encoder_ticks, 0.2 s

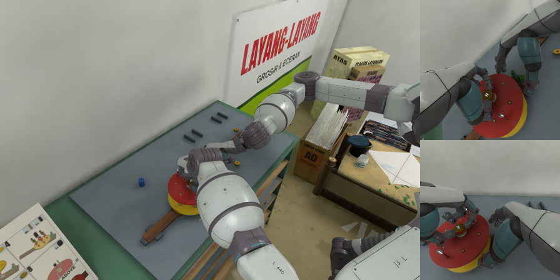R joints 102 28 -91 107 32 -67 123, 756 116 916, 15 54 -83, 94 -34 -6, 100, tips 22 -2 153, 33 118 155, 9 118 154. L joints 99 54 -77 101 71 -54 14, 782 204 929, 0 0 -100, -82 57 0, 10, tips 16 -36 134, 35 -78 135, 9 -56 86. Torso joints 442. Base. Camera 499 808 1677, 27 -73 -63, -92 -39 7
3211,2369,1013,3268,2416,1282,3442,100,22,-2,153,33,118,155,9,118,154,3172,2667,1171,3202,2856,1437,2209,10,16,-36,134,35,-78,135,9,-56,86,442,0,0,2048

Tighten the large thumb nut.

3211,2369,1013,3268,2416,1282,3442,100,21,-2,153,33,118,155,9,118,154,3172,2667,1171,3201,2858,1437,2207,0,14,-46,132,36,-69,133,9,-56,86,442,0,0,2048
